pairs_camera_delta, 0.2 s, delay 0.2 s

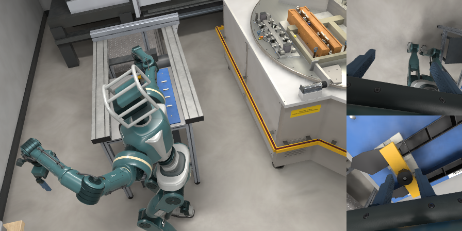R -222 -307 2351, 14 67 73, -14 74 -66, 42. L -521 264 1378, 14 67 73, 12 -74 66, 110. Base. Camera 1560, -14 -67 -73

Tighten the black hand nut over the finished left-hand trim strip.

R: position x=-3 y=-7 z=-9 grip=+18 | L: position x=+0 y=+0 z=+0 | base forward=+0 left=+0 turn_left=+0.0
